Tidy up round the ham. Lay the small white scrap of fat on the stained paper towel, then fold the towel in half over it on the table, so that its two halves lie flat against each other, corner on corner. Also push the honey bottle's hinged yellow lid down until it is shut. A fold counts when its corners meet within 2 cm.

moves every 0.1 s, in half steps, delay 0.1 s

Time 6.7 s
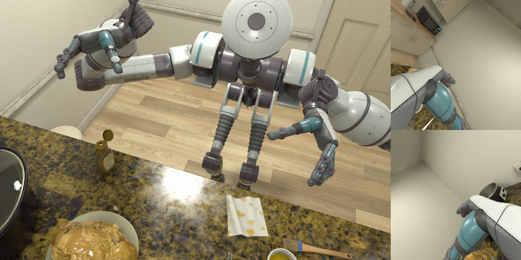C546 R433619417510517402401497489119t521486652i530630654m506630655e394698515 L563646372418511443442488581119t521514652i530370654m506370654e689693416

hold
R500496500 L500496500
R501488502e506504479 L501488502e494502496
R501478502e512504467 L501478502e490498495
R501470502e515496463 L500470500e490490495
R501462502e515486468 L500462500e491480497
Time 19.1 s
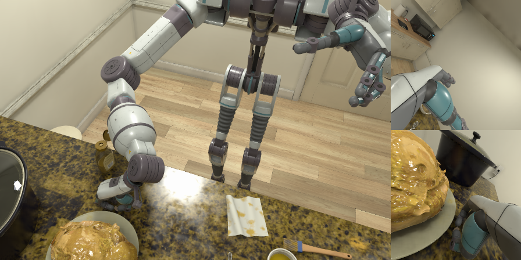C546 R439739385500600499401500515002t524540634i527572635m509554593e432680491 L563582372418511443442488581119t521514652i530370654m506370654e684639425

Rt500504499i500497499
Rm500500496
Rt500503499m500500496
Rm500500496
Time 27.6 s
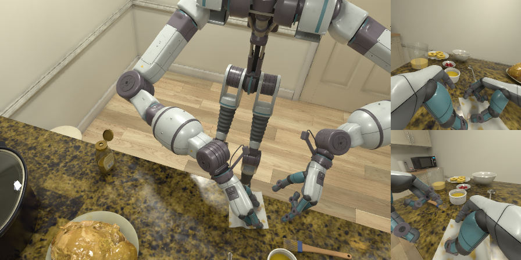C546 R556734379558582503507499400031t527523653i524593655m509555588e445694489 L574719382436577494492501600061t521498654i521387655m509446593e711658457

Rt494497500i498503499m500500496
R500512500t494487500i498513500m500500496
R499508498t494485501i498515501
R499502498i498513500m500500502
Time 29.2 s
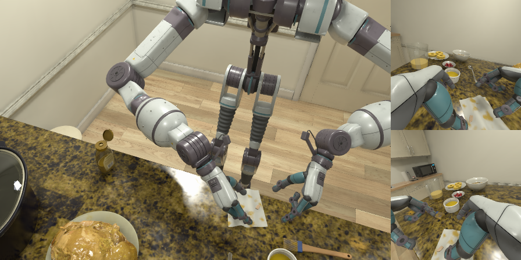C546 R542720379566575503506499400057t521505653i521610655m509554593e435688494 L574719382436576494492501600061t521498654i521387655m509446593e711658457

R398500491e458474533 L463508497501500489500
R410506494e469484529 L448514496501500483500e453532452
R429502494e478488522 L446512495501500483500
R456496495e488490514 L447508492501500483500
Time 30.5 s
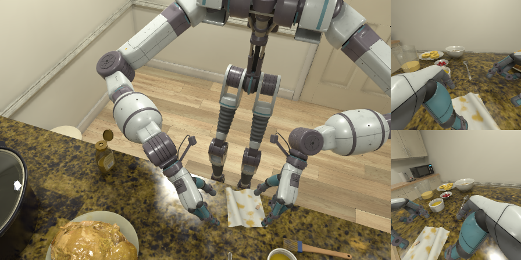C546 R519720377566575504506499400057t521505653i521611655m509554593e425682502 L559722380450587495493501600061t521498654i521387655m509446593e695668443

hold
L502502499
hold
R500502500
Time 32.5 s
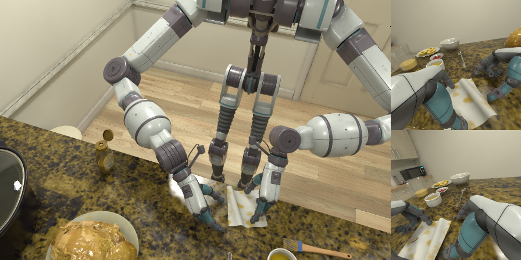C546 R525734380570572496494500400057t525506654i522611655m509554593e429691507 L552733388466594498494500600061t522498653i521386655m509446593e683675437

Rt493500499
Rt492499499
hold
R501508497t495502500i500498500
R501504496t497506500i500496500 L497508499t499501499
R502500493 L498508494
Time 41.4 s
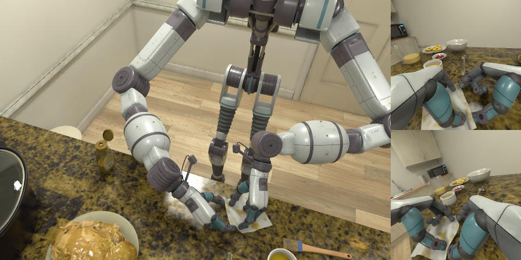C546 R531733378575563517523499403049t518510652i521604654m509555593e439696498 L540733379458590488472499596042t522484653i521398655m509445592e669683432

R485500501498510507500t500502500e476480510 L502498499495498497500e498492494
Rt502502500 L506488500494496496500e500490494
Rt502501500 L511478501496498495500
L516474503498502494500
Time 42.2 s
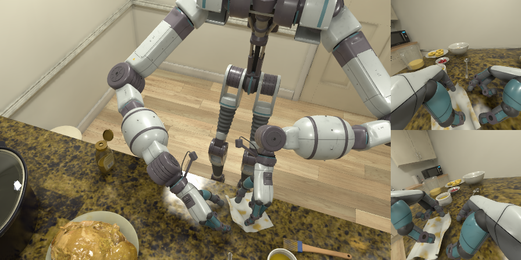C546 R528733378574567511517498401047t521512652i521604654m509555593e434693500 L545727380464593488474503597041t522483653i522398655m509445592e672677430

L523492501506506485500
L513498502
Li500499500
hold
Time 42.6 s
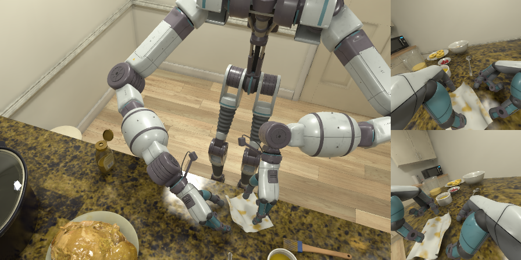C546 R528733378574567511517498401047t521512653i521604654m509555593e435693500 L551725381473596492479502598049t522489653i521395655m509445593e674673429

hold
hold
hold
R498502501
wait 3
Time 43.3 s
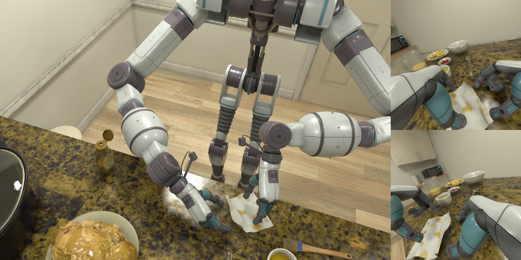C546 R528733378574567511517498401047t521512653i521604654m509555593e434693500 L551725381474596492479502598049t522490653i521394655m509445593e674673429

R500502506501512502500t500498501i500502501 Lt500503500i500497500
R500502513503522501500t500494501i500506501 Lt500506500i500494500
R500500519502526499500t500491501i500509501 L502502506499496503500t500509500i500491500
R502498518500524500500t500491500i500508500 L506504511499490504500t500509500i500492500
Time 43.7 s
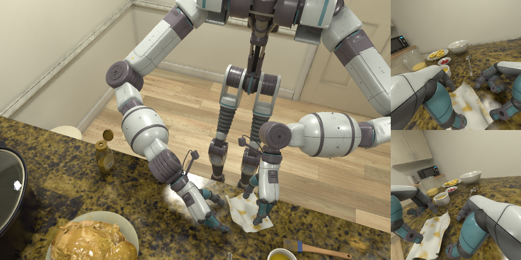C546 R528734378574567506509499400050t521510653i521607655m509555593e432692503 L551725381474596492479502598053t522492653i521391655m509445593e674673429

L509510516501486508500
R503498501500506500500 L510512518499484511500
Rt500499500 L509518516499486509500
L506520511499490504500
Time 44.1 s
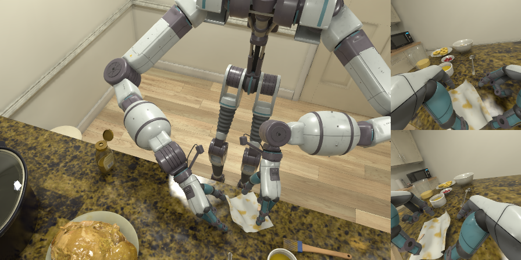C546 R528733380574567498498499400063t521501653i521614655m509555593e430692506 L552726383469595489471501596066t522501653i521384655m509445593e675675431

L501522504499496503500
R498500501 L498524501499500503500
L500524500501502502500
L502522499501504502500
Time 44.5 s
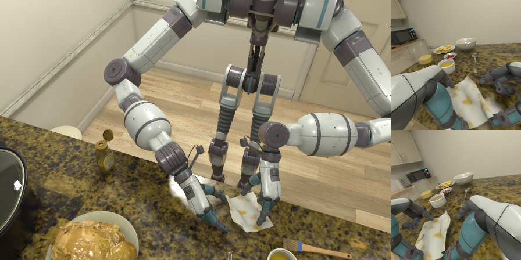C546 R528733380574567498498500400063t521501653i521615655m509555593e430692506 L552730385467594487467501594066t522501653i521384655m509445593e676678433

L501516496500510500500
L500508494500518500500
L499504492500522500500t499499500
L501504489498524501500
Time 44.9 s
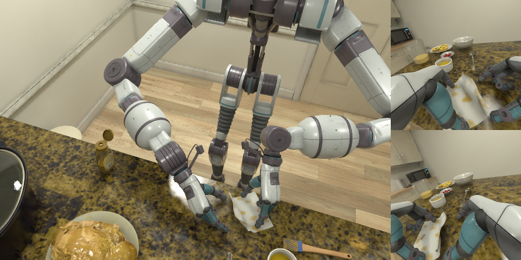C546 R528733380574567498498500400063t521501653i521615655m509555593e430692506 L552733384466593490473500596067t523502653i521384655m509445593e678677434

L501504489498524501500t497498500
L503504489500524500500
L503502489500524500500t495496501
L500502487498524501500
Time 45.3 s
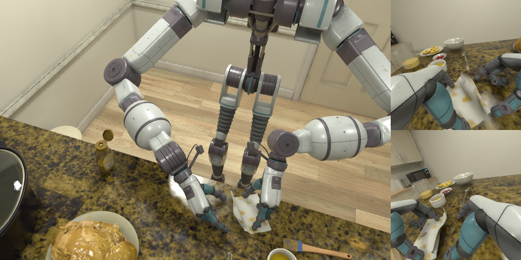C546 R528733380574567498498500400063t521501653i521615655m509555593e430692507 L552733383464593496489500599068t524503653i521384655m509445593e682674435

L501504489498524501500t495496501
L499506492498520501500t496497500
L502508493497514499500t497495500i500503500m500500499
L501510496t498490501i500508501m500501496
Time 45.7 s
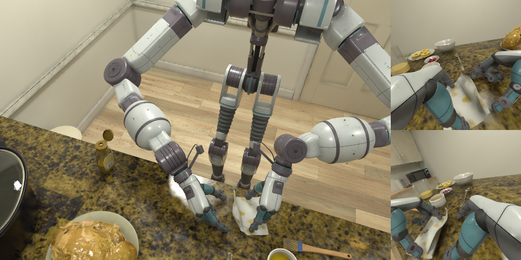C546 R528733380574567498498500400063t521501653i521615655m509555593e430692507 L552733381464593502504500600068t523503654i521384655m509445593e685670435

Lt498487501i501510501
L502510499498500501500t497488501i500508501m500500496
Lt497491500i500504500m500500496
Lt497494500i500501500m500500496
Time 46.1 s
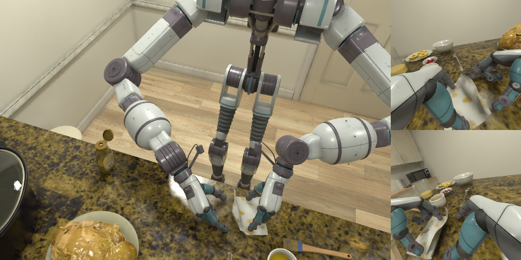C546 R528733381574567498498500400063t521501653i521615655m509555593e430692507 L552733381464593502507500600061t524499654i522390656m509446589e685670435

Lt497496500i499500500m500500496
hold
Lt497497500i499499499m500499499
R501498496 Lt497498500i500498499m500500502
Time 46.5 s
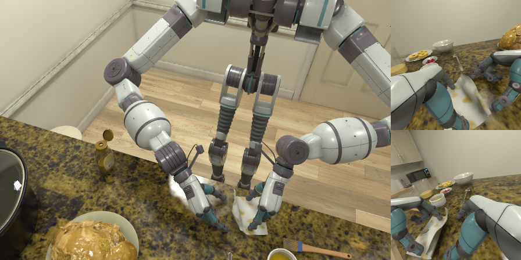C546 R528733381574567498498500400063t521501653i521615655m509555593e430692507 L552733381464593502507500600061t524499653i522389656m509446584e685670435

Lm500500503
Lt497497500i500499500m500500504
Lm500500504
hold
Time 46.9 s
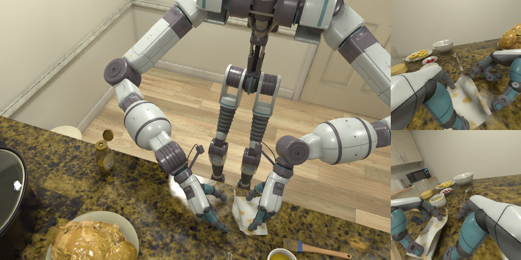C546 R528733380574567498498500400063t521501653i521615655m509555593e430692506 L552733381464593503507500600062t524499653i522389655m509446587e685670435

Lm500500502
R501502497 L503512497498500507500m500500502
R506502498 L508512498500500519500
R513502500500502500500 L510514499499500530500
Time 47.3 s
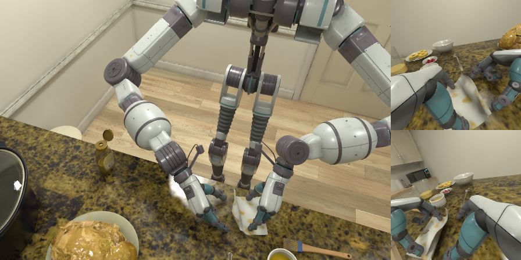C546 R528733380574567498498500400063t521501653i521615655m509555593e430692506 L552733381462593503507500600062t524500653i522389655m509446590e686670436

R520500502 L512514498501500535500
R523500501499504498500 L512516498502500537500
R523502501 L510516499501500535500t497497500m500500501
R521504501500504500500 L508516499501500535500
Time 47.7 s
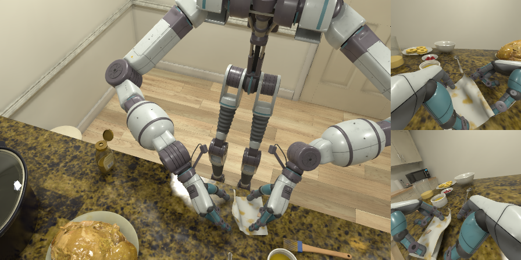C546 R532733381574567497497499400063t521501653i521615655m509555593e431693506 L553733380443582504507500600062t524499653i522388655m509446591e693671443

R521502501 L508514499501500535500e524536547
R519502500500502500500 L506514500501500529500e516538543
R515502501500502500500 Le507528527
R513498500 L499508498
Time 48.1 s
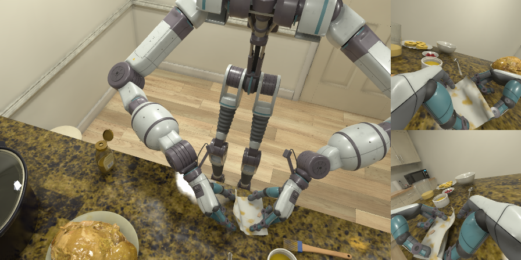C546 R536733381574567495495499400063t521501653i521615655m509555593e434696506 L554734381425566505507500600061t525498653i523387655m509446592e699676452

R511500501
R514496498
R518492498
R523490499
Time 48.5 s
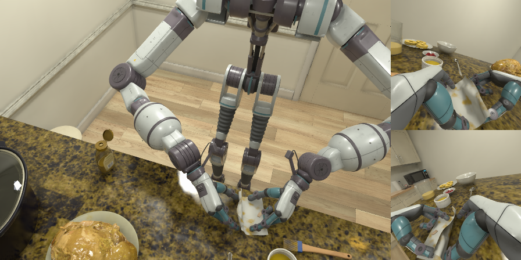C546 R538733381574567495494499400063t521501653i521615655m509555593e435697505 L554734380424565505507500600061t525499653i523388655m509446592e699677452

R521490500
R521490500 L499508498500500500500
R520492498
R520496498e507502489
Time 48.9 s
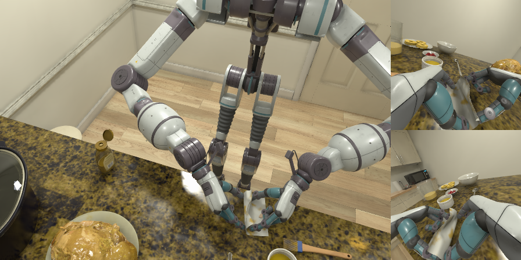C546 R543730381574567495494499400063t521501653i521615655m509555593e437698504 L554734380424565505507500600061t525499653i523388655m509446592e699677452

R518498498e506502492
R516500499e506504494
R516500499e509506495
R514502498
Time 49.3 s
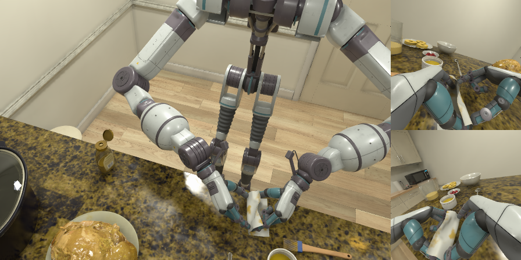C546 R547729381574567495494499400063t521501653i521615655m509555593e439699502 L554734380424565505507501600061t525499653i523388655m509446592e699677452

R510502499498498501500
R506502498498496501500
Rt501501500
hold
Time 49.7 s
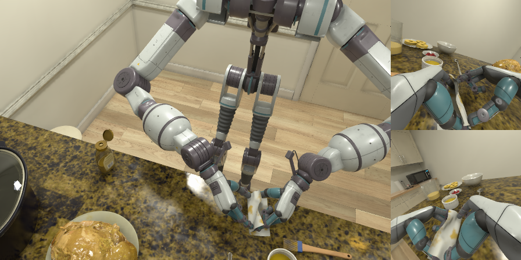C546 R549729381574567496495498400063t521501653i521615655m509555593e439699501 L554734380424565505507501600061t525499653i523388655m509446592e699677452

hold
R497502499
R491500499500502500500
R485500499t501501500
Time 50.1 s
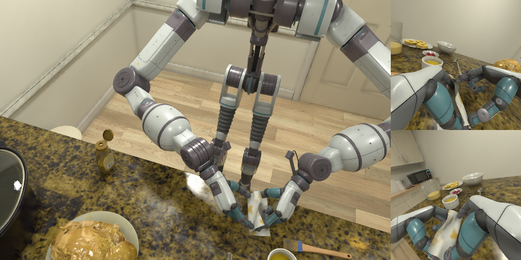C546 R548729381574567496496498400063t521501653i521615655m509555593e439699501 L554734380424565505507501600061t525499653i523388655m509446592e699677452

R480498498502504499500
R477498499
R477498499t500499500
R474498498500498500500
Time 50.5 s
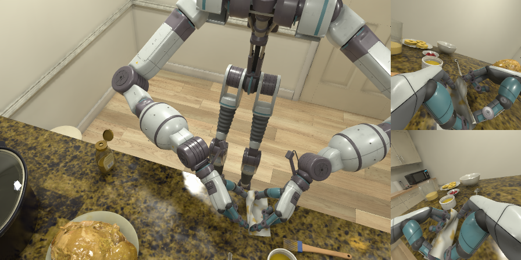C546 R544729381574567495494499400062t522502653i521615655m509555593e437698503 L554734380424565505507501600061t525499653i523388655m509446592e699677452

R472498497500496500500
R470500497500496500500
R470500499500496500500
R477500499500496500500
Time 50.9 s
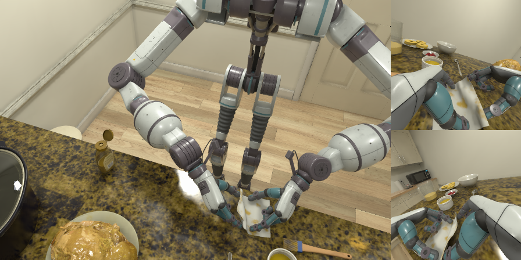C546 R539728381574567497496499400063t522501653i521615655m509555593e434695504 L554734380424565505507501600061t525499653i523388655m509446592e699677452

R482500497500496500500 L498506501
R491502499 L500504500
L502498499e500508506
L503492501499498498500e503508510
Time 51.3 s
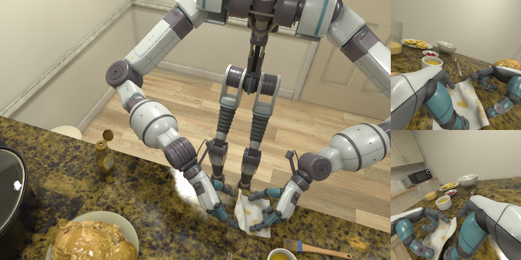C546 R536728381574567498498499400063t522501653i521615655m509555593e432693504 L554734380424565505507500600061t525498653i523388655m509446592e699677452

L505486503e505504509
R500500500 L509478501499498496500e508492504
L516480503500498494500t500501500i500498500m500500501
L520480502499496492500t500504500i500495500
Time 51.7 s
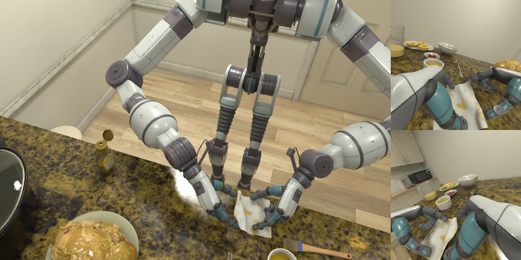C546 R536728381574567498498499400063t522501653i521615655m509555593e432693504 L556731381425567504505501600059t522497653i522388655m509446592e700677454

L526486502499494492500
L524490503500494494500
L518494503501496496500
L511500501
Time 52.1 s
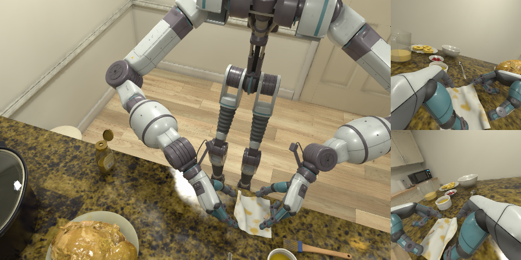C546 R536728381574567498498499400063t522501653i521615655m509555593e432693504 L561728381429570501502501600065t521501653i522383655m509446593e703673455

hold
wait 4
R501502502
hold
hold
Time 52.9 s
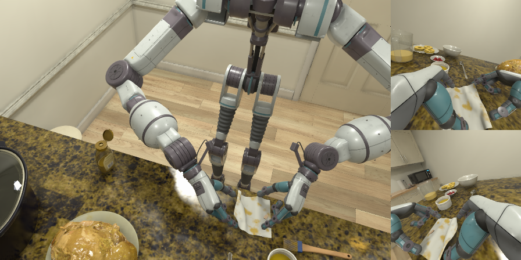C546 R536728381574567498498499400063t522501653i521615655m509555593e432693504 L562728381429571501501500600066t521501653i522383655m509446593e704672455

hold
R496506508500504500500t500502500i501499500e494498508 L510510497500512500500
R494514515500508500500t500505500i501496500 L518518492501522502500
R501522515500512500500i500496500 L520522489499518504500
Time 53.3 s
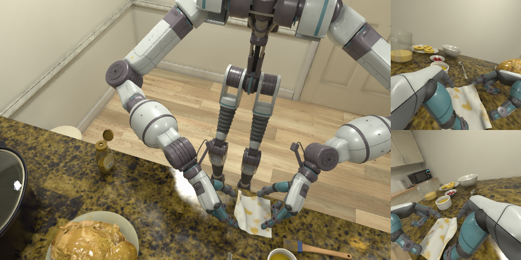C546 R536729381574567497497499400063t522501653i521615655m509555593e432693505 L562729381429571503504500600066t522501653i522383655m509446593e704672455

R509522508500514500500t500505500i500495500 L511524494
R508514504500510500500t500505500i500495500 L504526499501502504500
R504504501t500503500i500497500m500500499 L501522497
R508500498500502500500t500510500i500490500m500500497 L500514500
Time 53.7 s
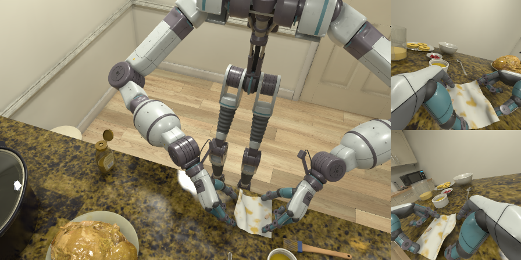C546 R536733383574567492489499401054t522507653i522609655m509555593e433698509 L564733380428569508512501599066t522501653i522383655m509446593e705669455

R518506498t500501500i500499500m499500500
R530506496500502500500t500506500i500494500m500500499 Lt496500500
R536504495500502500500t500497500i500504500m500500502 Lt495500500i499501500
R536504495500498500500m500500501
